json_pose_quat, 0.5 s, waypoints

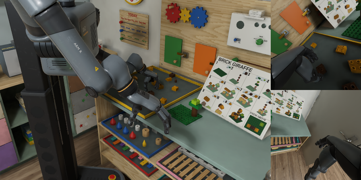R 395 -315 986, 0 0 -100, 100 0 0, 96, tips 17 -13 122, 29 106 123, 6 107 125, -18 107 121. L 366 388 755, 0 1 -100, -84 -55 -1, 50, tips 17 -13 124, 27 -80 125, 6 -80 125, -13 -40 67. Base. Camera 438 -987 1464, -11 88 -47, 99 12 -1
{"right": {"position": [0.395, -0.315, 0.986], "rotation": [0.000, -0.707, -0.707, 0.000], "gripper": 0.096, "thumb": [0.017, -0.013, 0.122], "index": [0.029, 0.106, 0.123], "middle": [0.006, 0.107, 0.125], "ring": [-0.018, 0.107, 0.121]}, "left": {"position": [0.366, 0.388, 0.755], "rotation": [0.004, -0.880, 0.474, 0.002], "gripper": 0.050, "thumb": [0.017, -0.013, 0.124], "index": [0.027, -0.080, 0.125], "middle": [0.006, -0.080, 0.125], "ring": [-0.013, -0.040, 0.067]}, "base": [0.000, 0.000, 0.000]}

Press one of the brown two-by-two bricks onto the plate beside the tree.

{"left": {"position": [0.366, 0.387, 0.753], "rotation": [0.004, -0.881, 0.473, 0.002], "index": [0.027, -0.079, 0.125]}}
